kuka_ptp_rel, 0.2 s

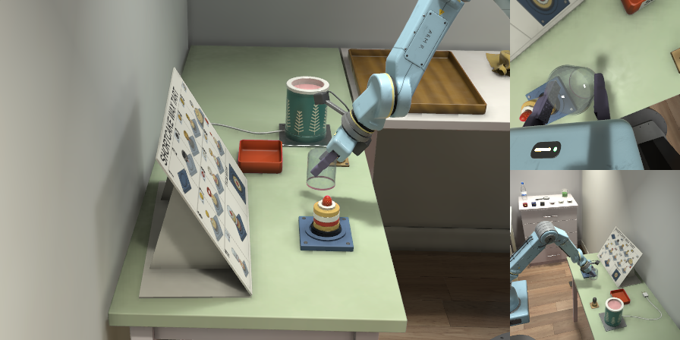R joints 6 38 24 113 91 -36 126, 632 62 99, 58 -19 -80, -31 -95 0, 56. Torso joints 491. Camera 753 1462 782, 1 -89 -46, -100 -2 1

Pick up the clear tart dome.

PTP_REL {A1 -2.68, A2 -2.12, A3 1.04, A4 -2.10, A5 8.69, A6 -1.38, A7 -6.79}
GRIP(54.0)
